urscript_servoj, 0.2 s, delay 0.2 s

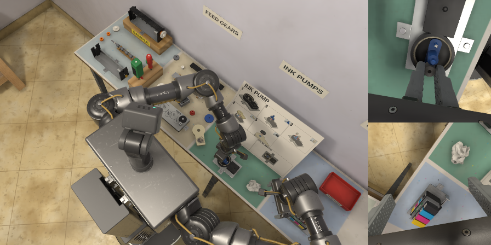R joints 127 59 -123 135 -77 13 -165, 380 -373 236, 0 0 -100, 55 84 0, 110. L joints 92 -18 -118 87 -62 3 -67, 410 -89 49, 0 0 -100, -99 -13 0, 16. Torso joints 808. Base. Camera -26 -244 1385, 28 28 -92, 76 -65 3
servoj([2.2237, 1.0264, -2.1404, 2.3529, -1.3449, 0.2352, -2.8716]) # right
rq_move(0) # right
servoj([1.6079, -0.3064, -2.0534, 1.5260, -1.0801, 0.0532, -1.1735]) # left
rq_move(218) # left
set_torso([0.808])
set_base([0.000, 0.000, 0.0000])

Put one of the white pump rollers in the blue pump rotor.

servoj([2.2227, 1.0262, -2.1409, 2.3502, -1.3447, 0.2352, -2.8741]) # right
servoj([1.5882, -0.3106, -2.0684, 1.5086, -1.0707, 0.0432, -1.1843]) # left
rq_move(233) # left
set_base([0.000, 0.000, -0.0002])
